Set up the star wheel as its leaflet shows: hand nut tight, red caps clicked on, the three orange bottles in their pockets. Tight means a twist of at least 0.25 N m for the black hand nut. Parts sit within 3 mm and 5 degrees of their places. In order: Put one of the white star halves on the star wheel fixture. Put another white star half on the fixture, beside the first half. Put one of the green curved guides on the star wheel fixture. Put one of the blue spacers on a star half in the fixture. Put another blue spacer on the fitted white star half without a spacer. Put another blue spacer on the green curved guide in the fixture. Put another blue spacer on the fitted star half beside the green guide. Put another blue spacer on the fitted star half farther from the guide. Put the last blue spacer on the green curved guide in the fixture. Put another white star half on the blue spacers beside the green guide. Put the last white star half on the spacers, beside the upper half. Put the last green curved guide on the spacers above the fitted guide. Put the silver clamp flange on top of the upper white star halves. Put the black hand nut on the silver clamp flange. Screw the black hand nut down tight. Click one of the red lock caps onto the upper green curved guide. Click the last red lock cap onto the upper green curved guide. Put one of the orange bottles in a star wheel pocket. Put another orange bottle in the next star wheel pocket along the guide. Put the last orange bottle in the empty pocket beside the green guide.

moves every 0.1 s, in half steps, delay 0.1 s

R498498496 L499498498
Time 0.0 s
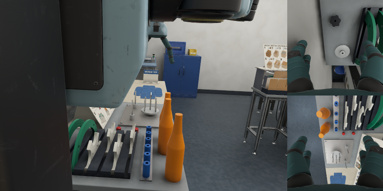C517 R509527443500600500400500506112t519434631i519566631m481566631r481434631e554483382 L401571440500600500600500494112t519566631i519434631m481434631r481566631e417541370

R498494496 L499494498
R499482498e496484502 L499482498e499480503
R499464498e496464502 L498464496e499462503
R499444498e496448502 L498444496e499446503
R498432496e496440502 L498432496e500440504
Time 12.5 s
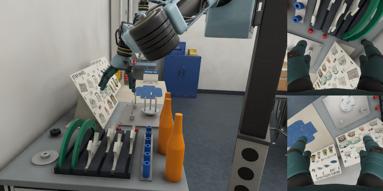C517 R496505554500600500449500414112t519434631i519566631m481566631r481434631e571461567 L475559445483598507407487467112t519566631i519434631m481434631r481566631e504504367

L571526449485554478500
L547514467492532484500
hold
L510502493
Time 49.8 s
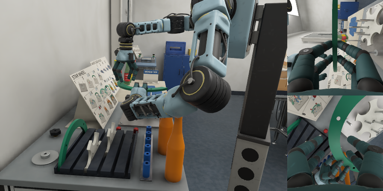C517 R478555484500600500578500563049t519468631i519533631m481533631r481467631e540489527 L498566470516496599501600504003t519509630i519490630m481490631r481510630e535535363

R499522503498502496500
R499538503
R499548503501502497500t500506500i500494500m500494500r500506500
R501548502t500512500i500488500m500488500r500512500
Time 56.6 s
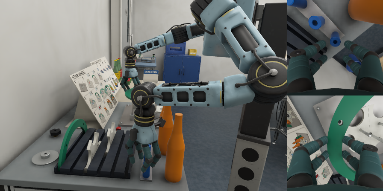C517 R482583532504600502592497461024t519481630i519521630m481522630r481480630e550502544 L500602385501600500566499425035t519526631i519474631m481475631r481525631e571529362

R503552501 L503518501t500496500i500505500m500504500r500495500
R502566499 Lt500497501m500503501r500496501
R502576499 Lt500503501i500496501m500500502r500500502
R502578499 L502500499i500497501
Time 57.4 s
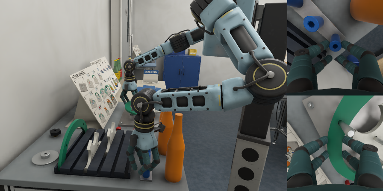C517 R481603532504600501592497461024t519481630i519521630m481522630r481480630e548513528 L500606385500600500566500425019t519518630i519483630m481489629r481509628e570530362

Lt500486494i500525488m500515492r500485492
R503500501 Lt500480490i500532482m500524485r500476485
Lt500483492i500528486m500519489r500481489
Lt500485494i500525489m500516492r500485492
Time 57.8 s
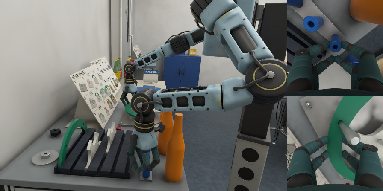C517 R482605532504600502592497461024t519481630i519521630m481522630r481480630e547514524 L500606385500600500566500425017t519517630i519484630m481494627r481505627e570530362

Lt500492498i500516494m500507497r500493497
Lt500494499i500513496m500504499r500496499
Lt500497499i500507498m500502499r500498499
Lt500499499i500500499m500501499r500499499
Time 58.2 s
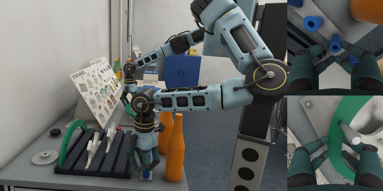C517 R482605532504600502592497462024t519481630i519521630m481522630r481480630e547515523 L500606385500600500566500425018t519518630i519483630m481494628r481505628e570530362

Lt500501499i500498499m500499499r500501499
Lt500503500i500496500m500497500r500503500
Lt500504500i500496500m500496500r500504500
Rt499522491m501463479r501535481
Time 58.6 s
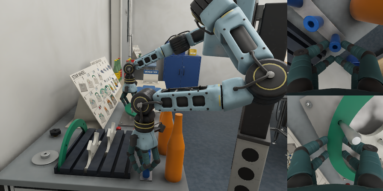C517 R481605532504600502592497461024t519481630i519521630m481522630r481480630e547515523 L500606385500600500566500425023t519519630i519480630m481492628r481507628e570530362

Rm501463479r501535481 Li500498500m500492501r500509501
Rm501463479r501535481 Lm500490502r500511502
Rm501463479r501535481 Lt500500501m500490503r500511503
Rm501463479r501535481 Lt500501501i500499500m500492502r500508502
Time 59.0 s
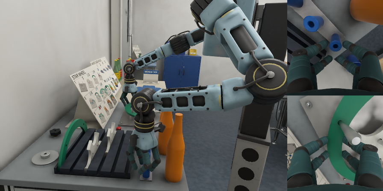C517 R482605532504600502592497461024t518481630i519521630m481522630r481480630e547515523 L500606385500600500566500425028t519522630i519478631m481485629r481514629e570530362

Rm501463479r501535481
Rm501463479r501535481 Lr500503501
Rm501463479r501535481
Rm501463479r501535481
Rm501463479r501535481 Lr500501500
Ri501462477m501463479r501535481 L502496499
Lt500496500i500504500m500504500r500495500
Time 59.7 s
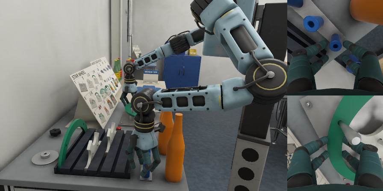C517 R482605532504600502592497461024t518481630i519521630m481522630r481480630e547515523 L500606385500600500566500425030t519523631i519477631m481477631r481523631e570530362

hold
L502500499t500496500
Lt500496500i500504500m500504500r500495500
Lt500496500m500504500
L503500501t500501500i500499500m500501500r500499500
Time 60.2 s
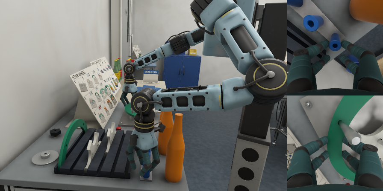C517 R482605532504600502592497461024t518481630i519521630m481522630r481480630e547515523 L500606385500600500566500425022t519519631i519481631m481482631r481517631e570530362

Lt500491496i500514495m500513495r500486494
Lt500482492i500528487m500525487r500473486
Lt500477489i500535481m500531482r500467480
Li500533481m500522486r500477485
Lt500480491i500530484m500518490r500482489
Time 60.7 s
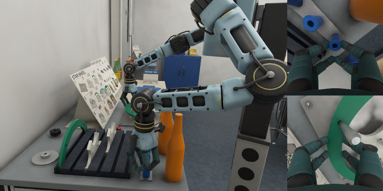C517 R482605532504600502592497461024t518481630i519521630m481522630r481480630e547515523 L500606385500600500566500425017t519517630i519483630m481494626r481504626e570530362

Lt500487496i500521491m500510496r500490496
Lt500492498i500514495m500503499r500497499
Rt500511496i500479491m500479492r500519492 L503492501m500503499r500498499
R504500500t500501500i500501500m500501500r500501500 L503480501i500513496m500503499
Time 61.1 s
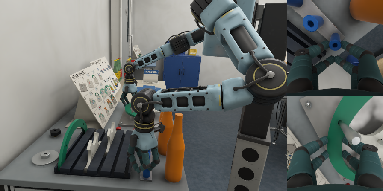C517 R482605532504600502592497461024t518481630i519521630m481522630r481480630e547515523 L500606385500600500566500425018t519517630i519483630m481493627r481505627e570530362

Rt500498500i500502500m500502500r500498500 L498460505t500492497i500512496m500502499r500498499
Rt500496500i500504500m500504500r500496500 L491438518501502502500t500492498
R502490499t500491500i500507500m500507500r500491500 L476426540t500493498m500501500r500498500
R503478501t500490501i500508500m500509500r500490500 L460422562502504499500t500491497i500515494m500504498r500496498
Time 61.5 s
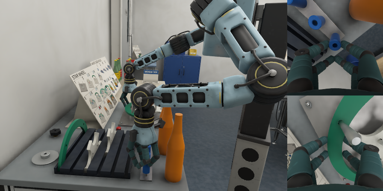C517 R482606532504600502592497461030t518478630i519524631m481525630r481478630e547515523 L500601386500600500566500425019t519517630i519482631m481492627r481506627e571529362

R501454502t500493501i500506500m500505500r500493500 L447424582502506499500t500490496i500517493m500506497r500494497
R503428501 L440428594502508499500t500488496i500518493m500508497r500493496
R506404504 L436428600500508500500i500520492m500509496r500491496
R514392507 L436428600500508500500t500486495i500522491m500511495r500490495
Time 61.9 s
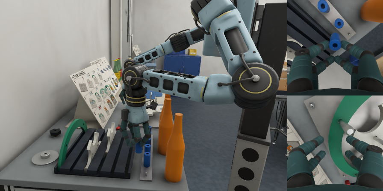C517 R481600532504600502592498462045t518469631i519531631m481531630r481469630e548511532 L492589397500600501564500423018t519517630i519482631m481493627r481505627e560533362

R531396519 L436428600501506502500t500488496i500519492m500508496r500492496e367522526
R550412536 L437428602503506501500t500490497i500516494m500505498r500495498e352498518
R572428555 L440434605503506501500t500490496i500517493m500506497r500494497e343478513
R587440570e577454595 L448440608502508499500t500489495i500518492m500507496r500493496e346466520
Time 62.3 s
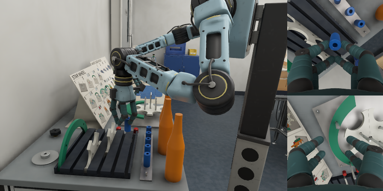C517 R485584534503600503592498462046t518469631i519531631m481531630r481469630e553502548 L481578414500600500561501421018t519517631i519483631m481493627r481505627e539538366

R595448577e588456590 L461454615502508499500r500492496e361462533
R601452581 L477470623t500489496r500493496e378466550
R603454580 L490484630504506500500t500487496i500521491m500510496r500490495e395474564
R603454580 L498494635504506500500t500485495i500524489m500513494r500487493e411482579
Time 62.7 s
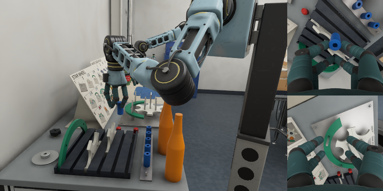C517 R498575546503600502592499462046t518469631i519531631m481531630r481469630e567494564 L473570432500600500558500418018t519517630i519483630m481493627r481505627e515532371

R601454581 L502498638504508500500t500484494m500513493e428494597
R601454581 L505498639504508500500m500513493e439494605
R599456580 L513500637504508500500t500486495i500522491m500511495r500489495e454500611
R595458577 L524504634504508500500t500487495i500521491m500509495r500490495
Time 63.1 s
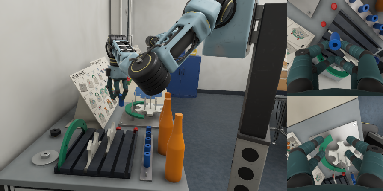C517 R514567560503600502592498462046t518469631i519531631m481531630r481469630e585489573 L472569454500600500555500416017t519516630i519483630m481494627r481505627e502531385

R584462567 L542508630504508500500t500488496i500520492m500508496r500491496
R566470551 L560512624504508500500t500489496i500519492m500507496r500492496
R544478533 L571514621504508500500i500518493m500507497r500493497
L577516619504508500500t500490496m500506497r500494497
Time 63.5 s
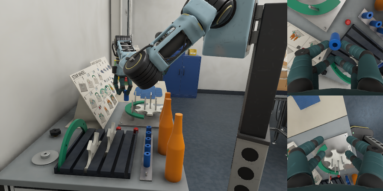C517 R528561571503600502592498462046t518469631i519531631m481531630r481469630e600486577 L477570475500600501551501414017t519516630i519483631m481493627r481505627e498532403

L580516617504508500500i500517493
L580518617t500490497
L577518610503506501500
L572522599503506501500
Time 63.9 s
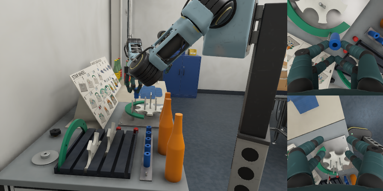C517 R531560574503600502592497462046t518469631i519531631m481531630r481469630e603485577 L488573495500600502548501412018t519516630i519483631m481493627r481505628e501533419

L558522579504506500500
L541520550i500516494m500505498r500495498
L523516527t500490497
Lt500491497i500515494m500504498r500496498
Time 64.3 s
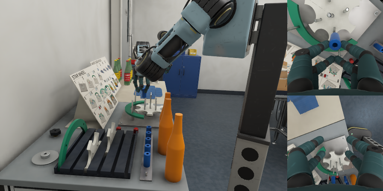C517 R531560574504600502592497462046t518469631i519531631m481531630r481469630e603485577 L498576509500600502546502411018t519517631i519483631m481493627r481505628e506532432

R501498497 Lt500494498i500510497m500499500r500501500
Lt500497499i500506498m500496501r500504501
hold
Lt500496499i500507498
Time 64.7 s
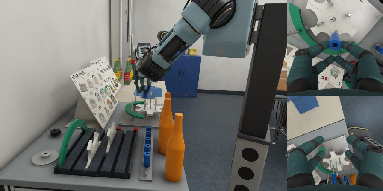C517 R531560574504600502592497462046t518469631i519531631m481531630r481469630e603485577 L499578510500600503545503411019t519517631i519482631m481491628r481507628e507533433

Lt500495498i500509497m500500501r500499500
Lt500494498i500510496m500502499r500498499
R499498494 Lt500493498m500503499r500497499
L500500496
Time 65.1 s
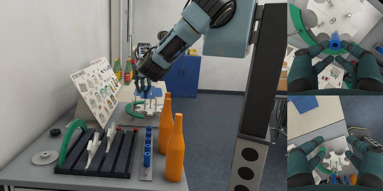C517 R531560574504600502592497462046t518469631i519531631m481531630r481469630e603485577 L499578510500600503545503411019t519517631i519482631m481490628r481507628e507533433

Li500510497
L500498496
L500498496t500494498
hold
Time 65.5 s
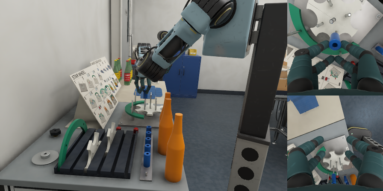C517 R531560573504600502592497462046t518469631i519531631m481531630r481469630e603485577 L499578510500600503545503411019t519517631i519482631m481491628r481506628e507533433

hold
L501498497496500500500i500510497m500500501r500501500
L500498496492500502500
L501500497492500502500
L501506497t500495499
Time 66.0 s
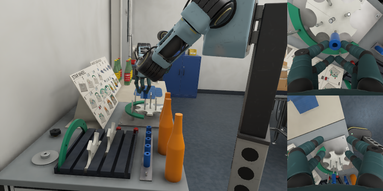C517 R531560573504600502592497462046t518469631i519531631m481531630r481469630e603485577 L499578510500600501545501411019t519517631i519482631m481491629r481507628e507532433

L501514497
R500498496 L501524497i500509497m500499500r500500501
L501532497
L501540497i500507498r500501501
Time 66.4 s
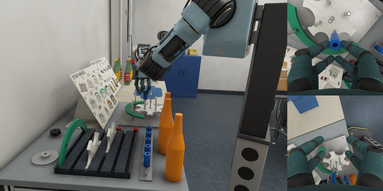C517 R531560573504600502592497462046t518469631i519531631m481531630r481469630e603485577 L499580510499600499545499411019t519518631i519482631m481491629r481507628e507532434

L501550497t500495498m500498500
L501558497r500502500
L501558497m500499500r500501500
L501548497t500494498i500510496m500502499r500499499
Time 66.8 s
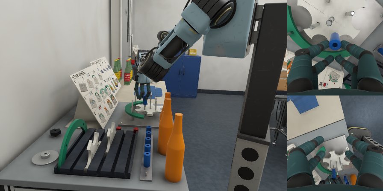C517 R531560573504600502592497462046t518469631i519531631m481531630r481469630e603485577 L499588510500600499545499411019t519517631i519482631m481490629r481508629e509533434

L503532497t500492498i500513495m500506498r500495498
Lt500490496i500517493m500509496r500491496
Lt500491497i500515495m500506498r500494498
Lt500495499i500509498m500498501r500501501
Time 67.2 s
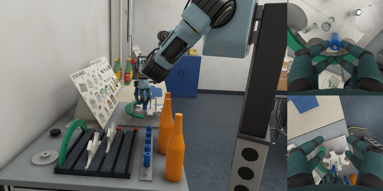C517 R531560573504600502592497462046t518469631i519531631m481531630r481469630e603485577 L499594510500600499545499411018t519517631i519482631m481493628r481506628e510534435

Li500508497r500502501
L501498497t500496499i500508497r500502501
L501500497t500498499i500504499r500501500
L501502497t500500499i500501500m500501499r500499499
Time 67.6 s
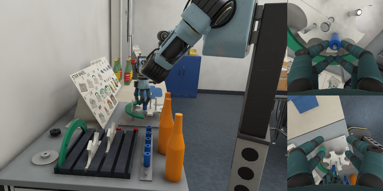C517 R531560573504600502592497462046t518469631i519531631m481531630r481469630e603485577 L499594510499600499545500411019t519517631i519482631m481491629r481507628e511534434

Lt500502500i500498500m500499500r500501500
L501498497t500504500i500496500m500497500r500503500
L500490496t500509500i500490499m500488501r500514501
L500476496i500491500m500486502r500516502
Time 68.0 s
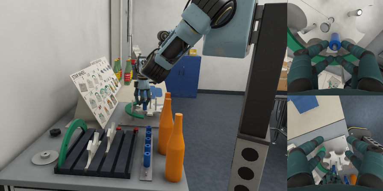C517 R531560573504600502592497462046t518469631i519531631m481531630r481469630e603485577 L499595510499600499545499411025t519520631i519479631m481490629r481509628e511534435

L491458486500498500500t500504500i500496500m500487502r500514502
L479440470500492500500t500501500r500509502
L461434443500484500500m500495501r500505501
L443438419500476500500
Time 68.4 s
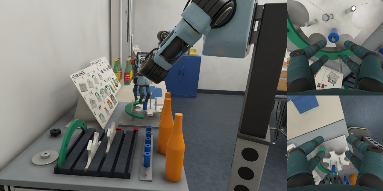C517 R531560573504600502592497462046t518469631i519531631m481531630r481469630e603485577 L497588508499600499547500412037t519526631i519473631m481476630r481524631e509534433

L427446399499470498500e460500419
L420450389499468498500
L419450386499466498500r500501500
L420452385498466501500
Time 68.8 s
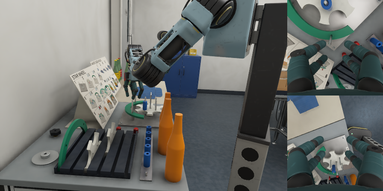C517 R531560573504600502592497462046t518469631i519531631m481531630r481469630e603486577 L486579492500600500561500420036t519526631i519474631m481475631r481525631e503535420

L429458381498466501500
L448468372498466501500e483484396
L469478362497466499500e489478380
L488488356497464499500e503476369
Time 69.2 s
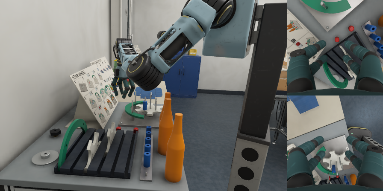C517 R531560573504600502592497462046t518469631i519531631m481531630r481469630e603486577 L475572473500600500575500433036t519526631i519474631m481475631r481526631e500534404

L503496353499466498500
L512504354499466498500
L524516361499466498500
L541532373497466499500
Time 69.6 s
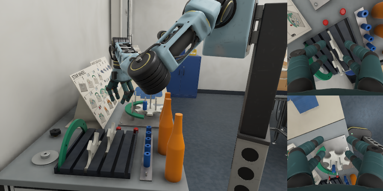C517 R531560573504600502592497462046t518469631i519531631m481531630r481469630e603485577 L475572450500600501586500449036t519526631i519474631m481475631r481526631e503530382

L558550387497466499500
L574564398497466499500
L582572405500466500500
L585574408500466500500
